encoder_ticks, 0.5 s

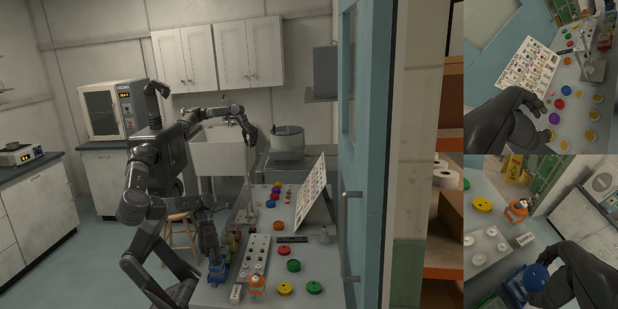R joints 65 69 -96 126 37 -96 133, 339 -373 94, 1 1 -100, 36 -93 0, 47, tips 16 13 124, 24 74 125, 7 75 125, -10 43 56, -22 42 51. L joints 70 99 -64 112 113 -62 -29, 350 416 303, 0 0 -100, -77 64 0, 27, tips 15 -26 125, 24 -67 125, 6 -68 125, -10 -40 66, -21 -39 60. Torso joints 369. Base. Camera 720 -1376 867, -25 92 -32, 97 23 -10
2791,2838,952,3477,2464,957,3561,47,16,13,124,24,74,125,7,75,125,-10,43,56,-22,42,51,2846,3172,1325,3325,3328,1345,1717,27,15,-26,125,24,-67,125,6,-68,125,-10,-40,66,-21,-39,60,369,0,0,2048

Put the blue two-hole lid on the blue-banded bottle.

2774,2727,1039,3320,2722,780,3912,32,19,47,117,22,59,122,6,58,119,-10,43,56,-22,41,51,2846,3172,1325,3325,3328,1345,1717,27,15,-26,125,24,-67,125,6,-68,125,-10,-40,66,-21,-39,60,370,0,0,2048
